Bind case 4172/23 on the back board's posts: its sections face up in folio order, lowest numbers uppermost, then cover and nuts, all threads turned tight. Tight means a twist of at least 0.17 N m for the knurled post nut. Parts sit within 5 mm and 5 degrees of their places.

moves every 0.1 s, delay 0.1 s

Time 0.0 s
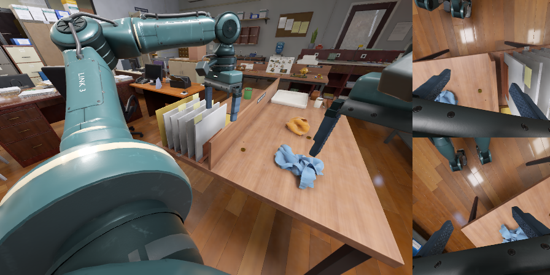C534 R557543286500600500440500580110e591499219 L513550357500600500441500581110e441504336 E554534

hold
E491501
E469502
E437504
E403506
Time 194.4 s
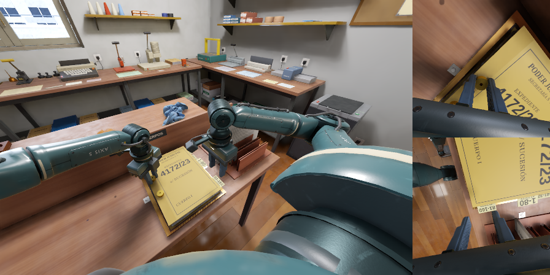C538 R509600329500600500439500579040e583560331 L448621334501600500556499583021e416544269 E465538

L499500500499556501500
L500500500499556501500
L500500500499556501500
L500500500500557501500
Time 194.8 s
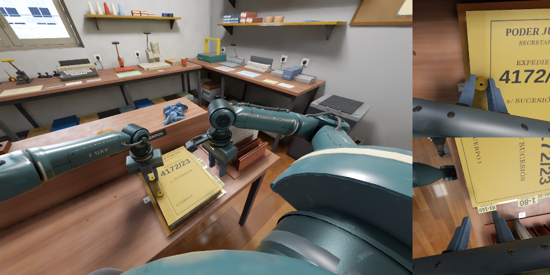C538 R509600329500600500439500579040e584560331 L448621334501600500598499517021e415545269 E465538

L499500500500556501500
L499500500500556501500
L500500500500556501500
L500500500500556502500
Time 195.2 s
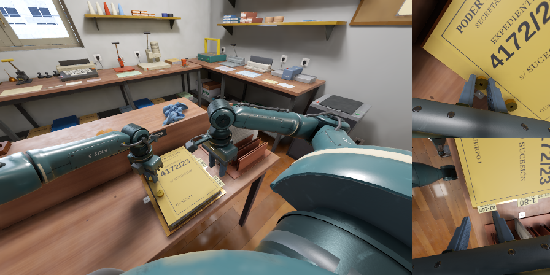C538 R509600329500600500439500579040e583560330 L448621333501600500581499441021e415547269 E465538

L500500500500556502500
L500500500500556501500
L500500500500556501500
L500500500500556501500
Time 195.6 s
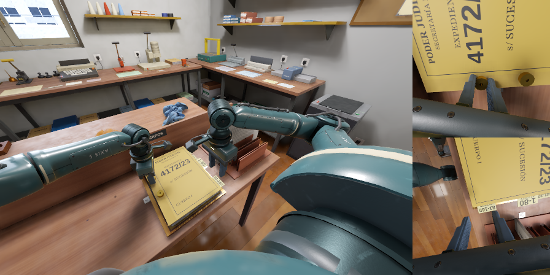C538 R509600329500600500439500579040e583560331 L448621334501600500513500401021e415548269 E465538

L500500500500556501500
L500500500500556501500
L500500500500556501500
L500500500500556501500
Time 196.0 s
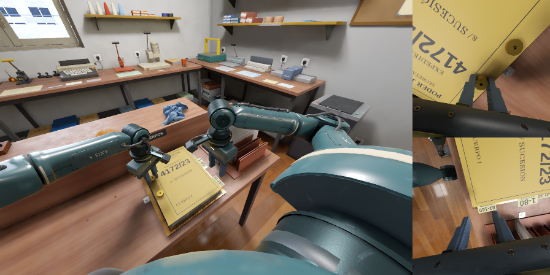C538 R509600329500600500439500579040e583560330 L448621333501600500437501422021e415548269 E465538

L500500500500556501500
L500500500500556501500
L500500500500556501500
L500500500500553501511
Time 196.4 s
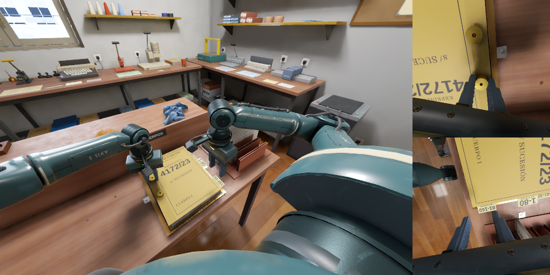C538 R509600329500600500439500579040e584560330 L448621333501600500400501492021e414549268 E465538

L500500500500533501500
L500500500500513501500
hold
L499500501500496501500
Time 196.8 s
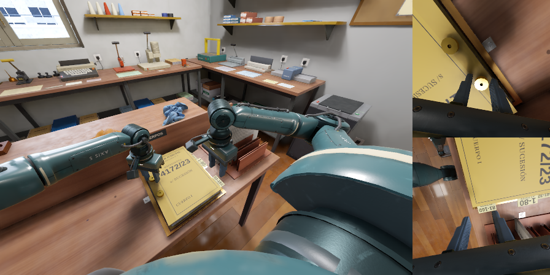C538 R509600329500600500439500579040e583560331 L448621333501600500402501522032e415549269 E465538

L500500500500477500500
L500500500500457500500e502496502
L500500500501446500500
L500499501501444500500
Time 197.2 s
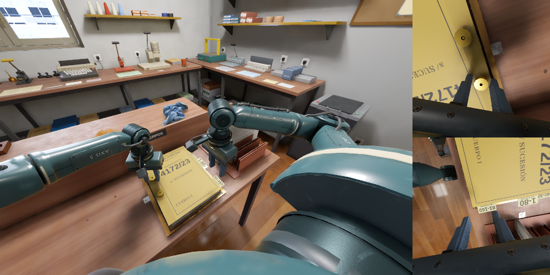C538 R509599329500600500439500579040e583560331 L448620334500600500404500471032e415547269 E465538

L500500500500444499500
L500500500500444499500
L500500500501444500500
L500500500501444500500
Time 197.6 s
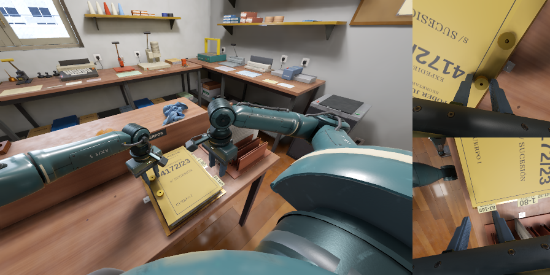C538 R509599329500600500439500579040e583560331 L448620334500600500464500407032e415547269 E465538

L499500500500444500500
L499500500500444499500
L500500500501444500500
L500500499501444500500
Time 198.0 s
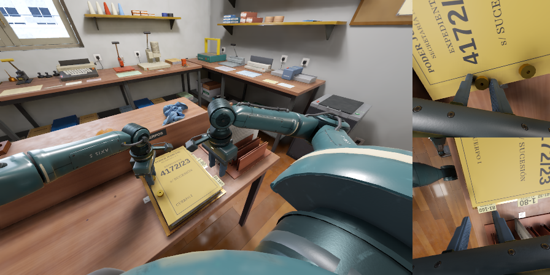C538 R509599329500600500439500579040e583560331 L448620334500600500533500405032e415547269 E465538

L501500500501444500500
L500500500500444499500e501494500
L500500500500444499500
L500500500501443500500
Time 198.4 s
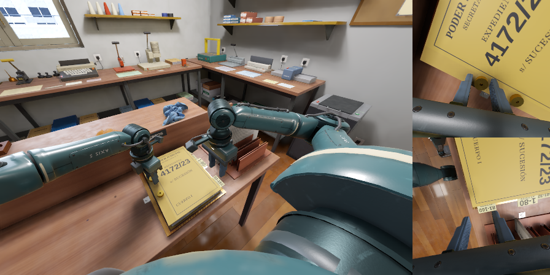C538 R509600329500600500439500579040e584560330 L448621334500600500591500458032e415546269 E465538

L500501500501444500500
L500500500500444500500
L500499500500444499500
L500499500501444500500
